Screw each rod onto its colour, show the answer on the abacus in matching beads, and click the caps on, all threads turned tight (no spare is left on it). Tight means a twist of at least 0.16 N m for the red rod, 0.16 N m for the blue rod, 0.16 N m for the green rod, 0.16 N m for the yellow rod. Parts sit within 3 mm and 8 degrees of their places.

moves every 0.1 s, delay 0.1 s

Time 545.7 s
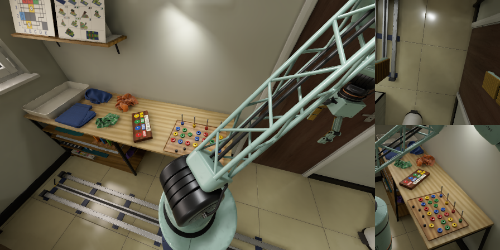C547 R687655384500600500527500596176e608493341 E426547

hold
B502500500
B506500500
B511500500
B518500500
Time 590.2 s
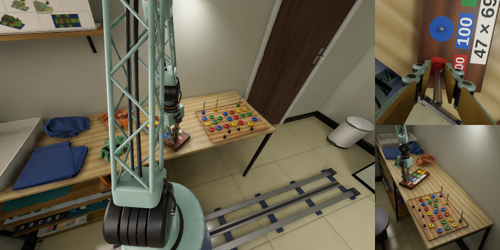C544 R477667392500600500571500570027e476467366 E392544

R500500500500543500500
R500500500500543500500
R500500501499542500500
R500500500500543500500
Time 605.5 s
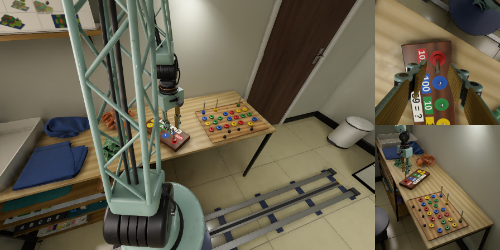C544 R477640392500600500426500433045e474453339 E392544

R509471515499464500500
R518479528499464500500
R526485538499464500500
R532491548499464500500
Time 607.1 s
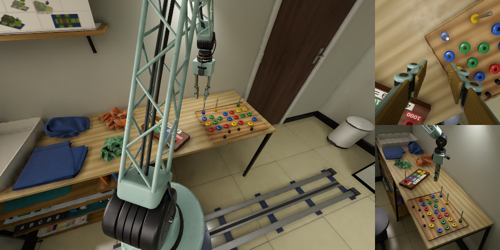C544 R524633461499600496596500471045e498475372 E392544

R519519528503471499500
R511517518503478499500
R507513510502485499500
R503508504502493499500
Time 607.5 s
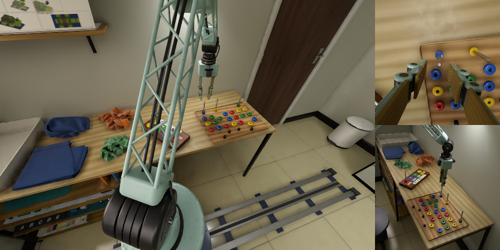C544 R531640471499600497600501509045e503484383 E392544

hold
hold
hold
R500505501501499500500
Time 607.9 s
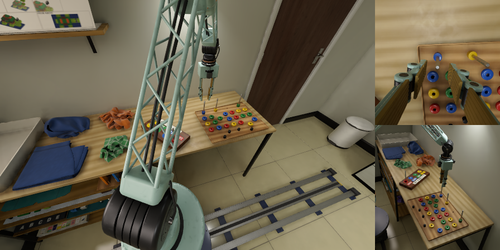C544 R531642472500600499599500513045e504485383 E392544

R500511501
R500523500501500500500
R500533499
R500541499
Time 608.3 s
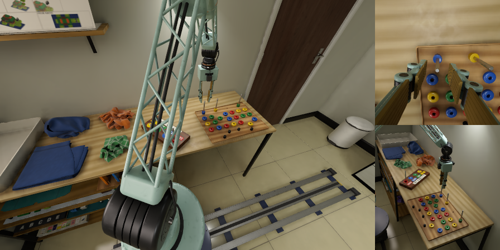C544 R531648472500600500599500514045e505487385 E392544

R500543499
R500540499
R500535500
R500527500
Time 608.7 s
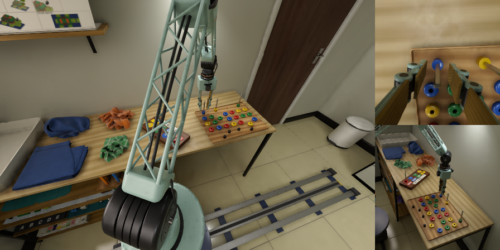C544 R531665472500600499599500513045e507495393 E392544

R500521499
R500514500
R500509500
hold
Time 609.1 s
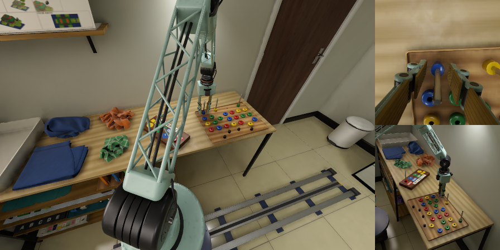C544 R531674471500600500599500513045e508501397 E392544

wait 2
R500500500500500500460
R500500500500500500460
R500500500500500500460
hold
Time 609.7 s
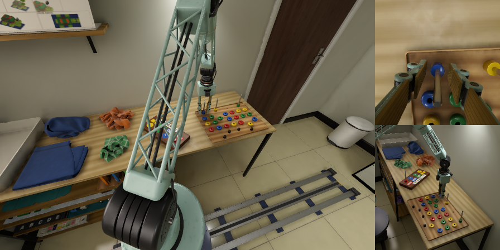C544 R531674471500600500599500513045e508501397 E392544

R500500500500500500466
hold
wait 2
R500496500
R499491500
